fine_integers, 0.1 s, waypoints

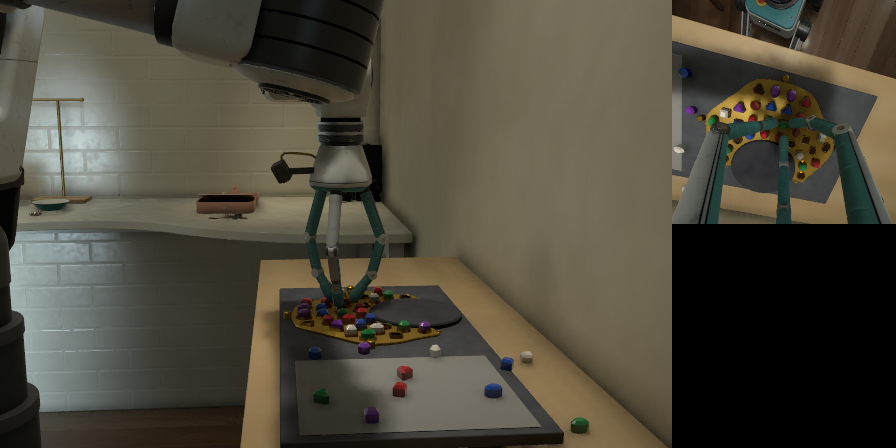R 418 184 40, 0 0 -100, 13 99 0, 21, tips 0 -17 200, 14 7 199, -16 9 200. Base. Camera 469 -741 301, -6 98 -17, 100 6 0
41838,18447,3961,2082,31310,58,2093,0,-1723,19951,1373,716,19950,-1564,865,19957,0,0,0

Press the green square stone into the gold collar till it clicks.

41903,18761,4483,2081,31318,31,1272,0,-1223,19951,873,516,19950,-1164,665,19957,0,35,0
